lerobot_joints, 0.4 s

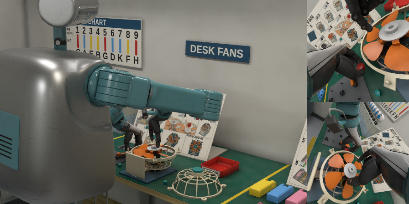R joints 81 25 -91 96 64 -48 18, 492 5 923, 0 0 -100, 54 84 0, 44, tips 15 6 124, 16 87 125, 6 44 74. L joints 90 31 -119 107 32 -64 104, 495 132 850, 0 0 -100, -100 -5 0, 20, tips 15 -29 124, 23 -65 125, 6 -64 125. Torso joints 332. Base. Camera -754 -1112 1478, 72 65 -23, 67 -74 1
{"right_j1.pos": 80.8, "right_j2.pos": 25.3, "right_j3.pos": -91.0, "right_j4.pos": 95.6, "right_j5.pos": 64.5, "right_j6.pos": -48.2, "right_j7.pos": 18.2, "right_grip.pos": 46, "right_thumb_x.pos": 15.3, "right_thumb_y.pos": 6.0, "right_thumb_z.pos": 124.3, "right_index_x.pos": 15.6, "right_index_y.pos": 87.2, "right_index_z.pos": 125.0, "right_middle_x.pos": 6.2, "right_middle_y.pos": 43.6, "right_middle_z.pos": 74.3, "left_j1.pos": 89.8, "left_j2.pos": 31.0, "left_j3.pos": -119.2, "left_j4.pos": 106.6, "left_j5.pos": 32.0, "left_j6.pos": -63.8, "left_j7.pos": 104.1, "left_grip.pos": 21, "left_thumb_x.pos": 15.1, "left_thumb_y.pos": -28.9, "left_thumb_z.pos": 124.0, "left_index_x.pos": 23.5, "left_index_y.pos": -64.6, "left_index_z.pos": 124.8, "left_middle_x.pos": 6.0, "left_middle_y.pos": -64.0, "left_middle_z.pos": 125.2, "t1.pos": 331.9, "forward.pos": 0.0, "left.pos": 0.0, "turn_left.pos": 0.0}

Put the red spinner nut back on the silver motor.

{"right_j1.pos": 81.6, "right_j2.pos": 37.9, "right_j3.pos": -90.1, "right_j4.pos": 103.3, "right_j5.pos": 69.8, "right_j6.pos": -47.5, "right_j7.pos": 11.6, "right_grip.pos": 47, "right_thumb_x.pos": 15.0, "right_thumb_y.pos": 5.7, "right_thumb_z.pos": 124.3, "right_index_x.pos": 15.6, "right_index_y.pos": 87.3, "right_index_z.pos": 125.0, "right_middle_x.pos": 6.2, "right_middle_y.pos": 43.6, "right_middle_z.pos": 74.5, "left_j1.pos": 93.1, "left_j2.pos": 24.9, "left_j3.pos": -111.2, "left_j4.pos": 107.3, "left_j5.pos": 46.0, "left_j6.pos": -85.7, "left_j7.pos": 119.2, "left_grip.pos": 6, "left_thumb_x.pos": 16.2, "left_thumb_y.pos": -46.9, "left_thumb_z.pos": 119.0, "left_index_x.pos": 22.5, "left_index_y.pos": -56.6, "left_index_z.pos": 122.8, "left_middle_x.pos": 6.1, "left_middle_y.pos": -55.0, "left_middle_z.pos": 122.2, "t1.pos": 332.5, "forward.pos": 0.0, "left.pos": 0.1, "turn_left.pos": 0.0}
